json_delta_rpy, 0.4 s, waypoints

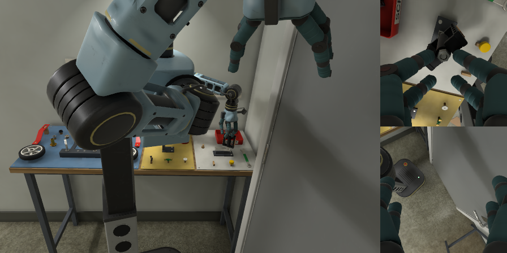R 140 -398 658, 43 29 -86, 71 -70 12, 112, tips 19 -66 131, 19 66 131, -19 66 131, -19 -66 131. L 449 250 133, 0 0 -100, 4 -100 0, 20, tips 19 18 131, 19 -18 131, -19 -17 131, -19 18 131. Base. Camera -113 -715 731, 31 83 -46, 95 -32 6

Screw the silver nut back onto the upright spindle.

{"right": {"position": {"x": -0.1, "y": 0.0, "z": 0.0}}, "left": {"position": {"x": 11.1, "y": -16.3, "z": -0.5}, "rotation": {"roll": 0.1, "pitch": 0.0, "yaw": 65.6}, "thumb": {"thumb_x": 0.0, "thumb_y": -0.4, "thumb_z": -0.1}, "index": {"index_x": 0.0, "index_y": -0.1, "index_z": -0.1}, "middle": {"middle_x": 0.0, "middle_y": -1.5, "middle_z": 0.3}, "ring": {"ring_x": 0.0, "ring_y": 0.5, "ring_z": 0.6}}}
